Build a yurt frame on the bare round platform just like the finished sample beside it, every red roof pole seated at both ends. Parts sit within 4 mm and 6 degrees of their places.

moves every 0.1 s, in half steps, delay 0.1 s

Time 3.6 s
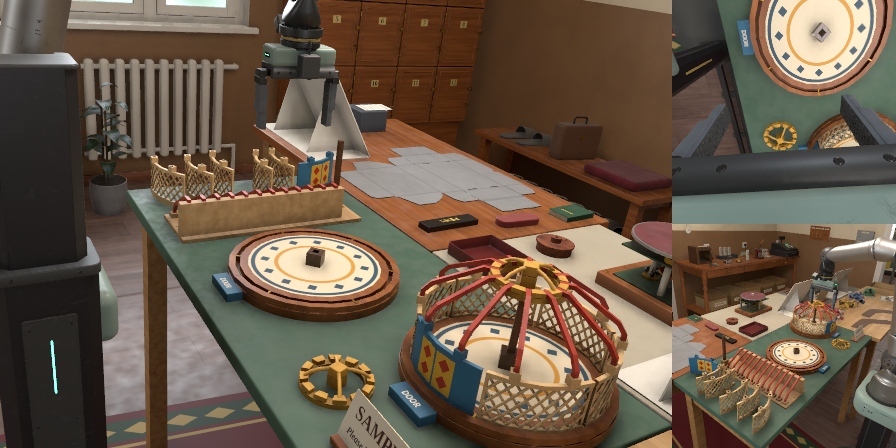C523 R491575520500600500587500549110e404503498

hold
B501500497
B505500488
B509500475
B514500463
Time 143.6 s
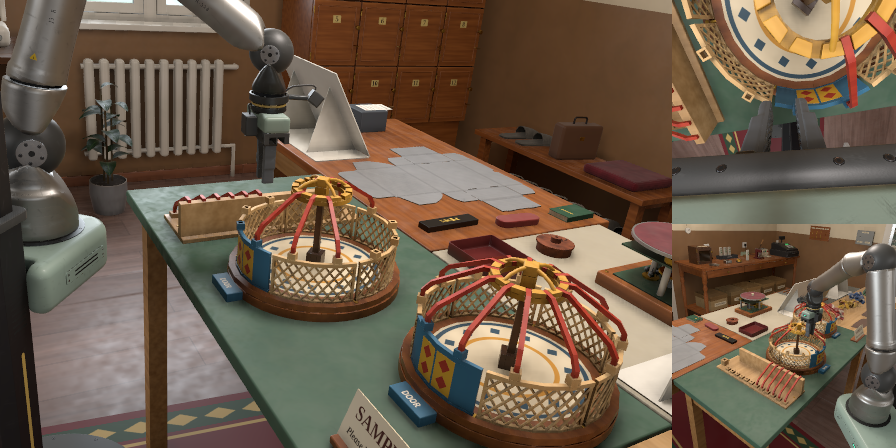C523 R477609547500600500525500403022e398505539

R471528626500580500500
R471530626502580500500
R471532624502580500500
R471536622502580500500
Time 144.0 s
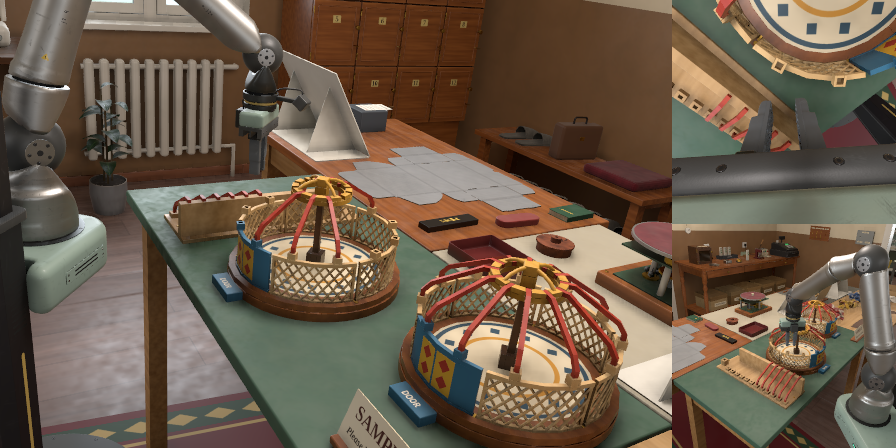C523 R471614572500600500472500404022e399506545

R473544622502580500500e520518560
R474554616502576500500
R477570605502568500500
R480586583500552500500
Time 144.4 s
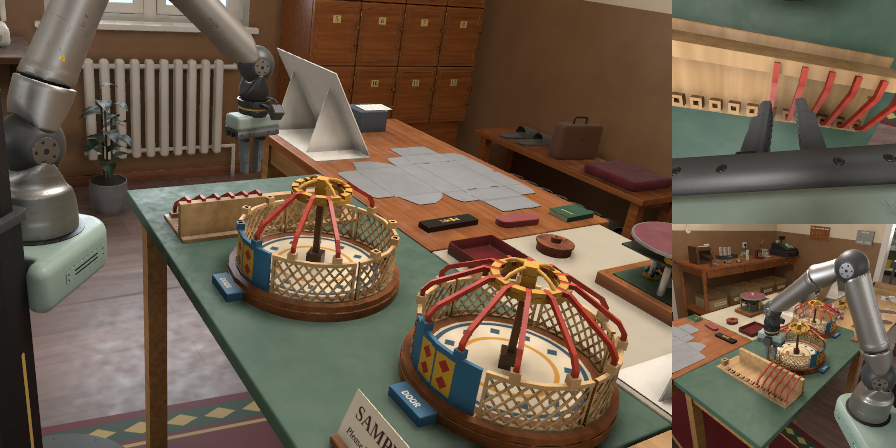C523 R464628601500600500420500440022e404513564

R491594545500528500500
R497586516502510500500
R502562502
R502536498
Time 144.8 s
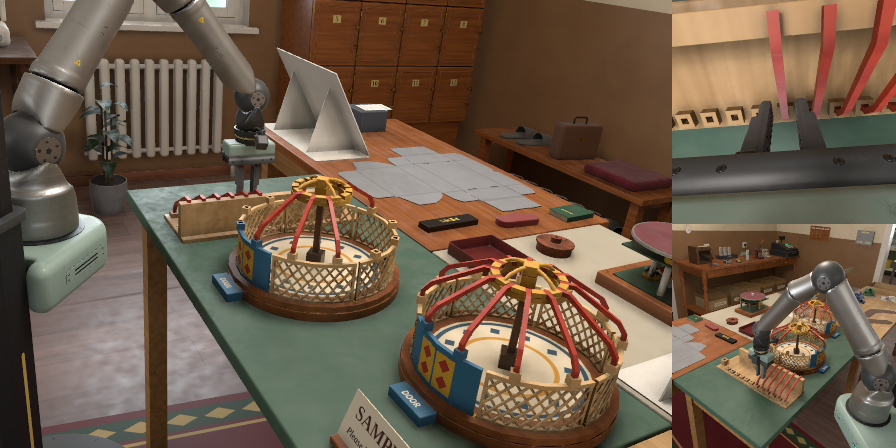C523 R463646607499600500413499451022e410521575

R500514498
hold
R500500500
hold
R500500500500500500478
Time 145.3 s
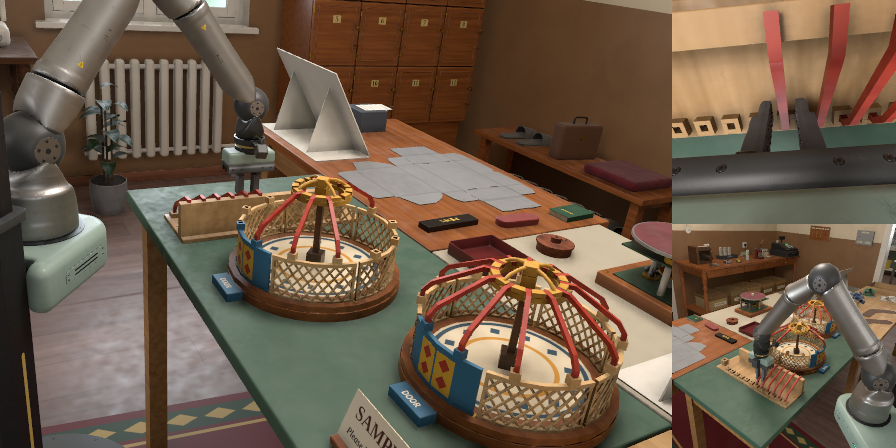C523 R463647607500600500413500451022e411521576

hold
hold
hold
R500494500
R500476500
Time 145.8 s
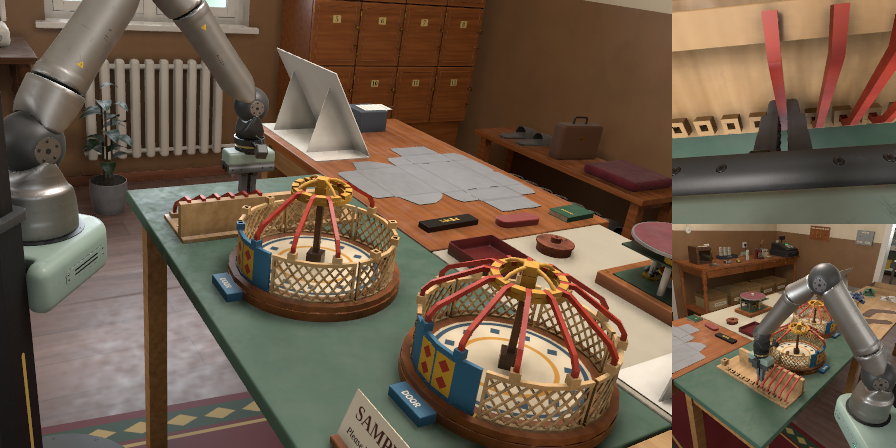C523 R463647607500600500413500451006e411521576

R506452494500504500500
R521426481500514500500
R540412467500530500500
R564412450500550500500
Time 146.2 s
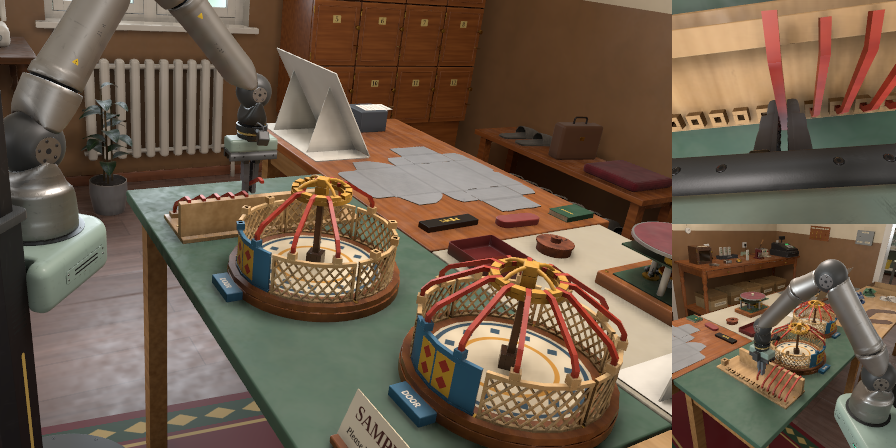C523 R466635604500600500409500458006e406516569

R581420436500564500500
R587428428500570500500
R591434426498572500500
R593438426498570500500
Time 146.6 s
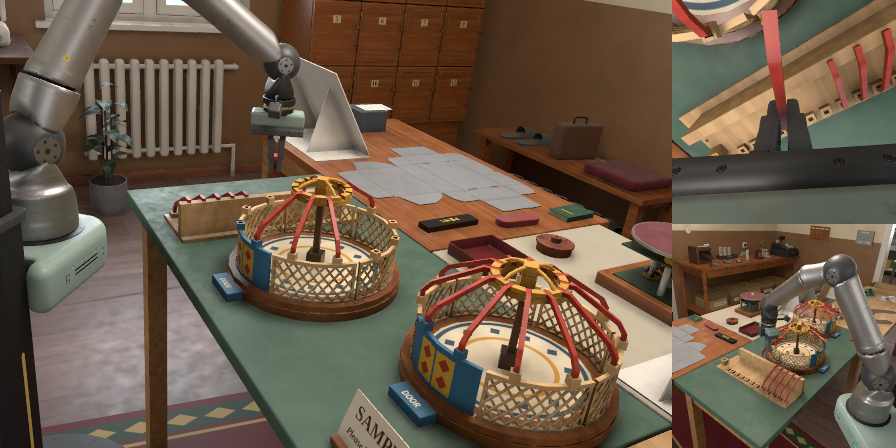C523 R481619592500600501400500500006e408515565

R594440424500570500500
R594442422500572500500e553522494
R598452423500572500500e563532494
R600464421500572500500e573544495
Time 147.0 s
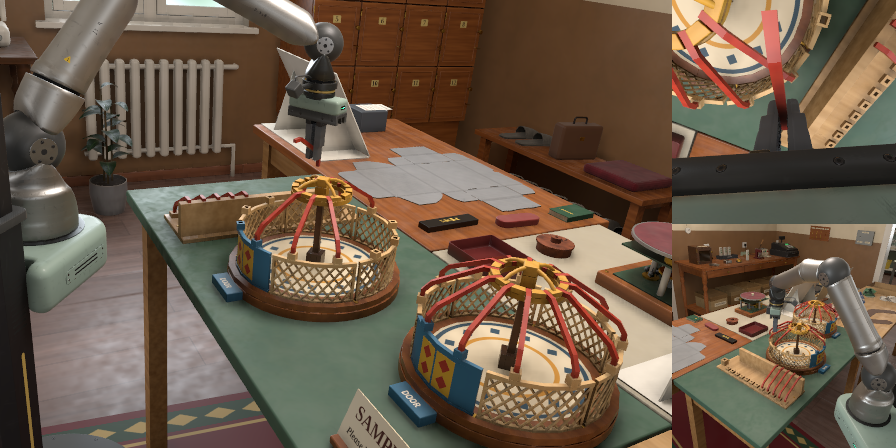C523 R505604573500600500419500558006e421521565

R600484421500570500500
R600514421498568498500
R591546426498560498500
R572572441500544498500
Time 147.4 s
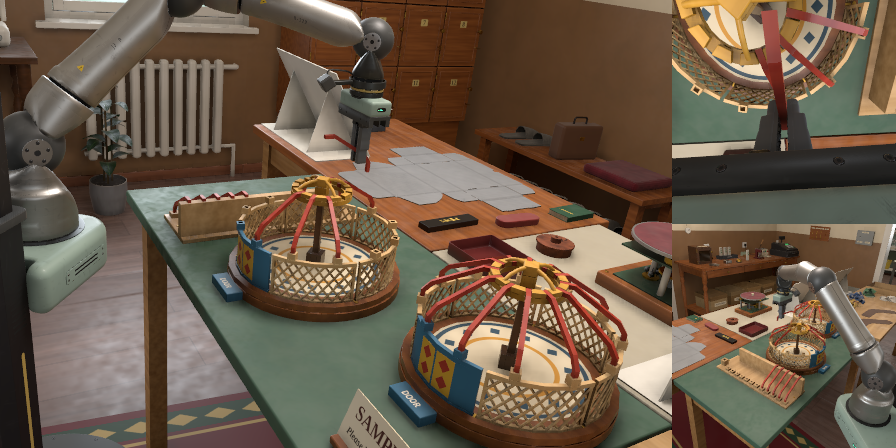C523 R527603555500600500460500592006e440535562

R549578461500524498500
R523562484500510498500
R506538498
R500516502
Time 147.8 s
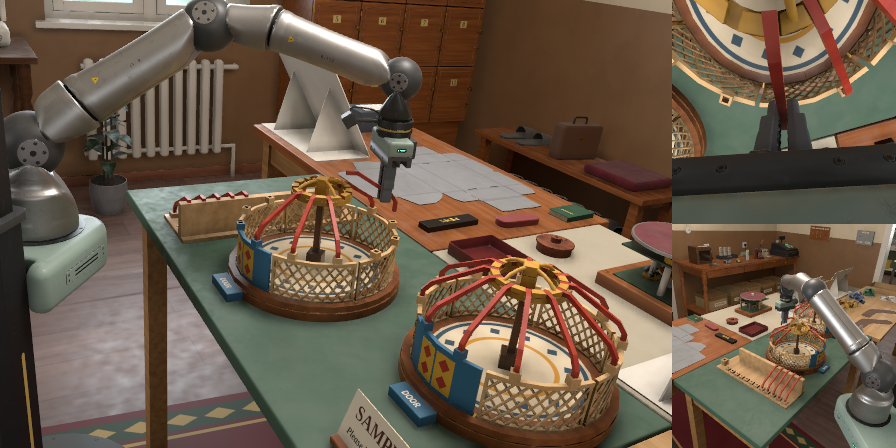C523 R536617548500600500476500597006e448543561

hold
hold
R500500500
R500504500
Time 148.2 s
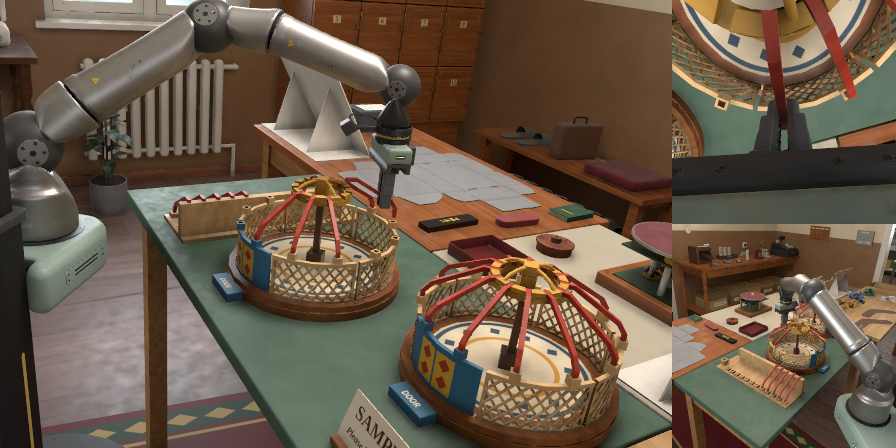C523 R536618548500600500476500597006e448543561

R500508500
R500510500
R500510500
R500512500
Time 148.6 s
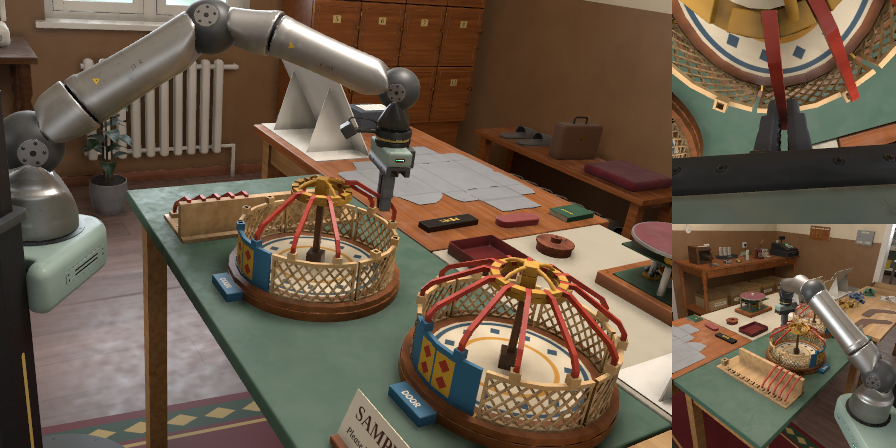C523 R536620548500600500476500597006e448544561

R500512500
R500510500
R500510500
hold
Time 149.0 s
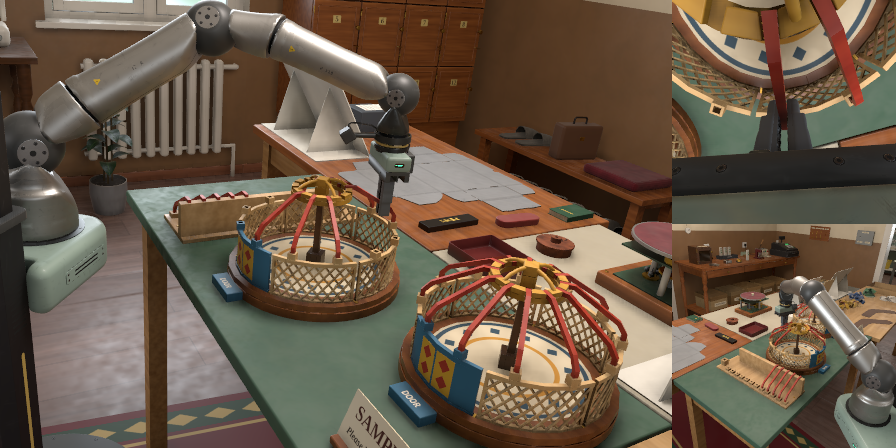C523 R536623548500600500476500597006e448544562

hold
hold
R500500500500500500516
hold
hold
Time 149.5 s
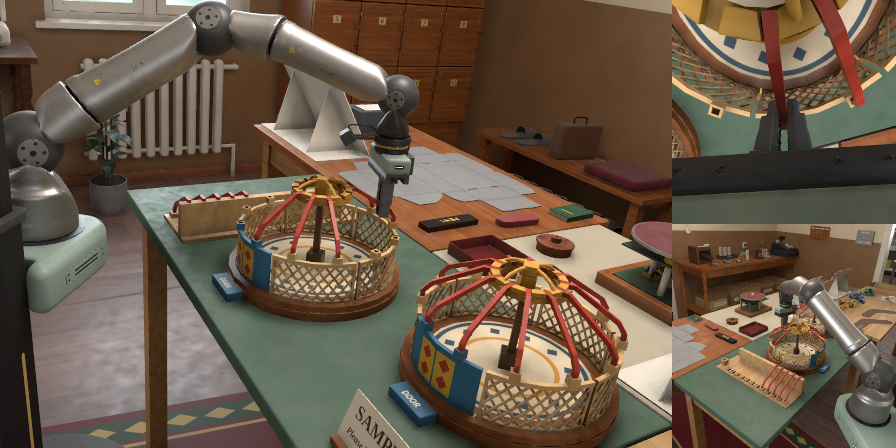C523 R536623548500600500476500597022e448545562

hold
R500492500
R500470500
R494442504500498500500
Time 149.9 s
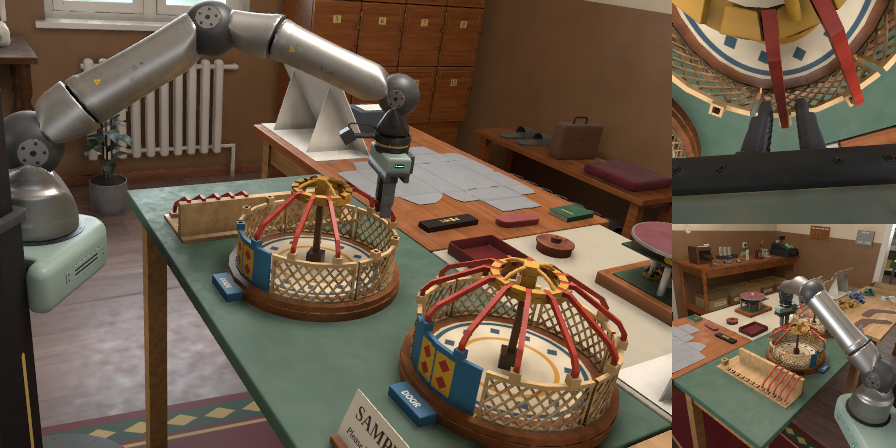C523 R536621548500600500476500597022e448544561

R479418513500492500500
R458412529500480500500
R428430551500458500500
R407460566500442502500
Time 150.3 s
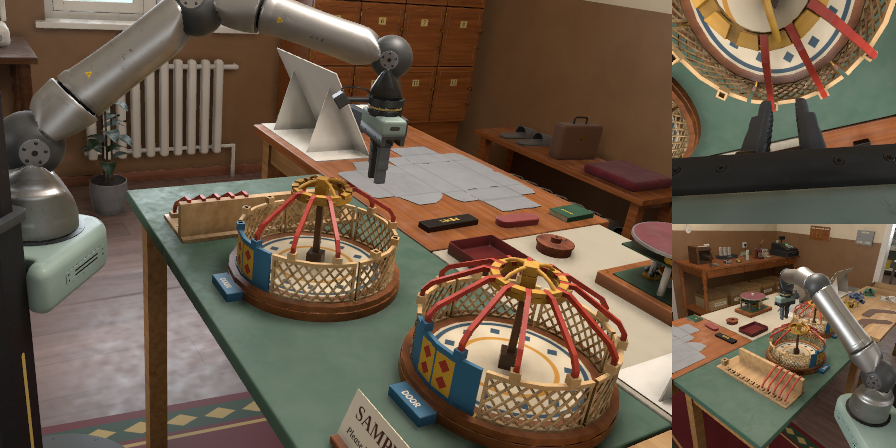C523 R529604553501600500464500593022e441536562

R397486571500434502500
R397506571500430500500
R397522571500430500500
R399536569500430502500
